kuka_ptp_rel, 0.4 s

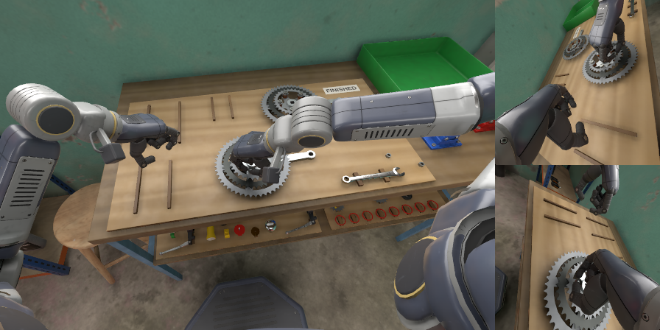R joints 45 98 -106 117 74 -39 25, 406 -62 50, -1 -3 -100, 58 82 -3, 2, tips 18 33 107, 18 57 108, 6 43 67, -10 41 60, -21 41 54. L joints 52 55 -61 111 67 -88 -8, 451 144 100, 0 0 -100, -64 77 0, 19, tips 17 -23 106, 17 -71 108, 6 -44 74, -10 -40 66, -21 -39 60. Torso joints 507. Base. Camera 104 -10 536, 55 -8 -83, -15 -99 0

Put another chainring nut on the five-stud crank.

R: PTP_REL {A1 -0.01, A2 -0.47, A3 -0.53, A4 0.01, A5 -0.91, A6 0.22, A7 0.35}
R: GRIP(0.0)
L: GRIP(19.3)
